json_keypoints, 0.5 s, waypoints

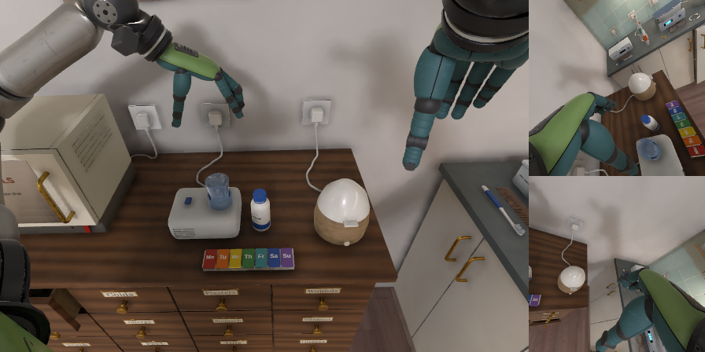R 515 0 1344, 0 0 -100, 95 32 0, 96, tips 15 -12 123, 21 106 124, 4 106 125, -13 107 122, -28 104 102. L 434 349 1245, 1 -2 -100, -90 43 -1, 96, tips 15 12 123, 21 -106 124, 4 -106 125, -13 -107 122, -28 -104 102. Camera 204 -111 1531, 46 59 -66, 77 -64 -3
{"right": {"points": [515.5, -0.4, 1464.4, 460.5, -18.7, 1344.4, 570.4, 18.2, 1344.4], "thumb": [14.9, -12.0, 123.1], "index": [21.1, 105.6, 124.2], "middle": [3.9, 106.3, 125.3], "ring": [-12.6, 106.7, 121.6], "little": [-28.1, 104.3, 102.2]}, "left": {"points": [433.6, 351.6, 1365.1, 382.0, 374.2, 1244.3, 486.9, 324.7, 1246.0], "thumb": [15.0, 12.0, 123.1], "index": [21.1, -105.6, 124.2], "middle": [4.0, -106.2, 125.3], "ring": [-12.6, -106.9, 121.5], "little": [-28.2, -104.4, 102.2]}}

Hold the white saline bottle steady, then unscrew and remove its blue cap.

{"right": {"points": [517.1, 11.2, 1412.7, 469.5, 15.8, 1292.8, 561.0, 42.5, 1295.4], "thumb": [15.1, 2.4, 124.3], "index": [21.0, 90.1, 125.6], "middle": [4.0, 91.3, 125.3], "ring": [-12.5, 91.6, 121.7], "little": [-27.7, 93.6, 107.5]}, "left": {"points": [446.7, 343.5, 1343.1, 409.4, 368.5, 1222.2, 485.5, 312.3, 1224.1], "thumb": [15.1, -2.9, 124.4], "index": [21.0, -89.1, 125.6], "middle": [4.0, -90.7, 125.3], "ring": [-12.5, -91.2, 121.6], "little": [-27.7, -93.6, 107.5]}}
